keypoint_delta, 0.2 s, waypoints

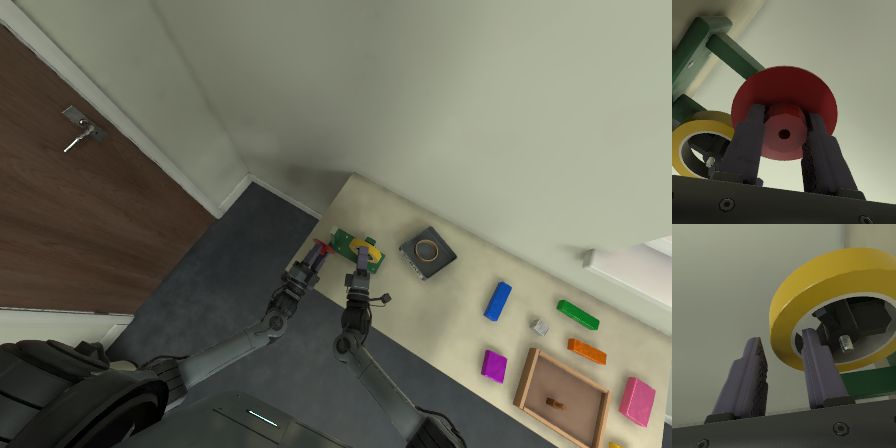R 87 790 222, 14 0 99, 0 100 0, 31. L -51 826 235, 54 0 84, -45 -85 28, 33. Base. Camera 931, 0 93 37, 100 0 0

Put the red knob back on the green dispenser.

R495499470501500501501500501 L500500500505510496494490503 B500500500
